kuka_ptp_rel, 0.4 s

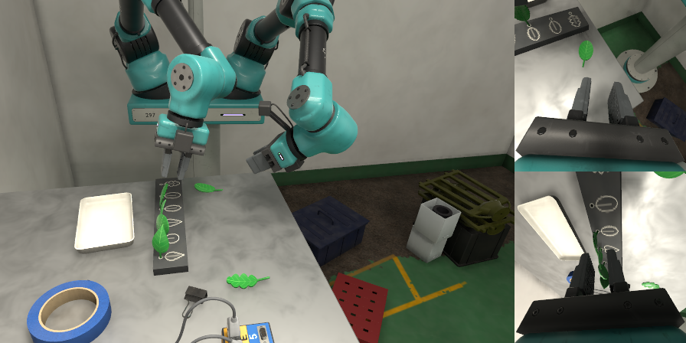R joints -22 58 81 -45 57 45, 744 -46 108, 15 -26 -95, -8 96 -28, 22. L joints -1 60 62 26 86 56, 687 137 93, -42 -67 -61, -85 53 0, 28. Camera 1424 16 504, -85 14 -51, 13 99 5

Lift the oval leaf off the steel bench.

R: PTP_REL {A1 3.80, A2 -5.93, A3 -1.11, A4 35.43, A5 -8.69, A6 -24.57}
L: PTP_REL {A1 -2.18, A2 0.99, A3 0.98, A4 1.12, A5 -2.59, A6 0.78}
